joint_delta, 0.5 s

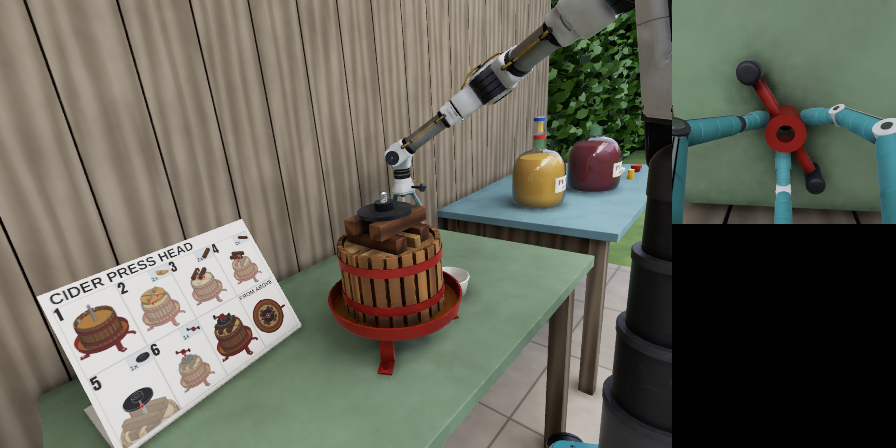R joints 53 56 -82 48 90 -59 -40, 503 -651 22, 0 0 -100, 86 52 0, 32, tips 0 -21 198, 21 12 199, -19 10 199. Torso joints 478. Base. Camera 343 640 493, 30 -90 -30, -95 -27 -14

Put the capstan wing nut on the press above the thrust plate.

R522530474552502497528485t500518494i473485489m526487489 T501 B500500500
